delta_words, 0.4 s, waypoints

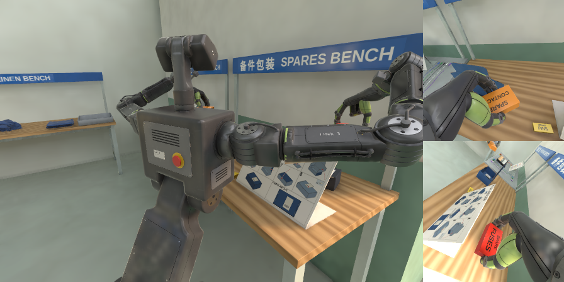R 487 186 707, -1 100 4, -48 -4 88, 71, tips 15 8 125, 24 94 127, 7 93 125, -10 42 56, -22 42 51. L -41 180 1172, 41 90 -16, -44 4 -90, 45, tips 15 -13 124, 24 -73 126, 6 -72 125, -10 -43 55, -22 -41 51. Base. Camera 543, -1 31 95, 100 3 0

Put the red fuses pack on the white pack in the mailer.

R right 2 down 1 near 1 close 15t500516499i500498500m500487499r500500500l500500500 L right 1 up 1 near 1 tipaway 0 close 15t501481498i499509498m500508498r500500500l501501501 B501517494
